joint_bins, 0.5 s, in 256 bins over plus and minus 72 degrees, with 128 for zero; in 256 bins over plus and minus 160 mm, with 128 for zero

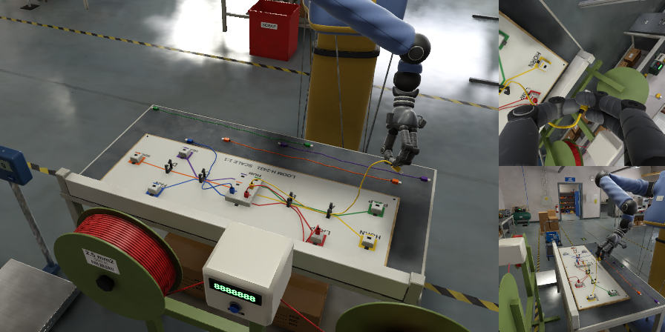R joints 99 6 -118 93 -64 -35 156, 914 100 330, 68 -5 -73, 69 38 62, 0, tips 0 -14 161, 15 -1 157, -15 17 162. Torso joints 929. Base. Camera 1975 -197 1184, -76 -10 -64, -13 99 0

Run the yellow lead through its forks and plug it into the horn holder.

125 142 120 137 174 117 86 0 128 130 126 128 127 127 128 127 127 127 128 128 128
